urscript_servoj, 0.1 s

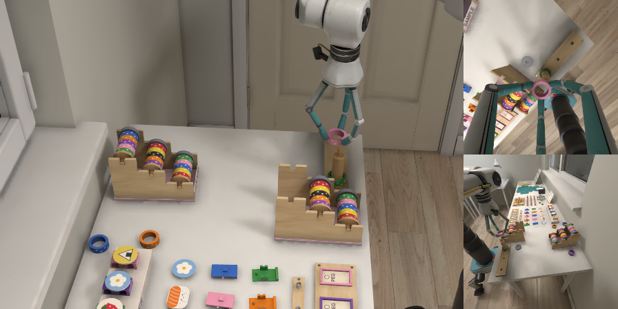R joints 90 78 -89 134 -93 88 61, 321 -259 168, 1 1 -100, -100 8 -1, 36, tips 0 -23 198, 22 13 199, -21 13 199. Torso joints 324. Base. Camera 712 891 1115, -10 -76 -64, -99 15 -2
servoj([1.5684, 1.3581, -1.5572, 2.3446, -1.6170, 1.5407, 1.0662])
rq_move(202)
set_thumb([0.000, -0.023, 0.198])
set_index([0.022, 0.013, 0.199])
set_middle([-0.021, 0.013, 0.199])
set_torso([0.324])
set_base([0.000, 0.000, 0.0000])

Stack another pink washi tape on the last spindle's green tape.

servoj([1.4961, 1.3990, -1.5950, 2.3634, -1.6969, 1.4800, 1.0488])
rq_move(224)
set_thumb([0.000, -0.005, 0.193])
set_index([-0.004, -0.003, 0.189])
set_middle([0.004, -0.002, 0.189])
